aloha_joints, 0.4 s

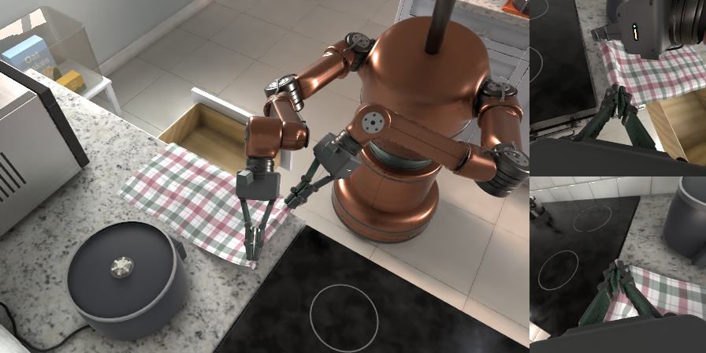R joints 107 36 -41 57 63 -68 11, 1010 -78 990, 69 37 -62, 47 -88 0, 2. L joints 116 42 -63 91 68 -74 51, 841 -75 991, 64 -34 -69, -47 -88 0, 2. Torso joints 115. Camera 1342 189 1817, -50 -35 -79, -56 83 -1
[2.032, 0.729, -1.096, 1.593, 1.183, -1.288, 0.888, 0.02, 1.871, 0.626, -0.715, 0.986, 1.098, -1.182, 0.199, 0.01, 0.115]

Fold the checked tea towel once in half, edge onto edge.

[2.143, 0.728, -1.023, 1.470, 1.238, -1.323, 0.790, 0.04, 1.972, 0.618, -0.671, 0.924, 1.075, -1.117, 0.184, 0.03, 0.115]
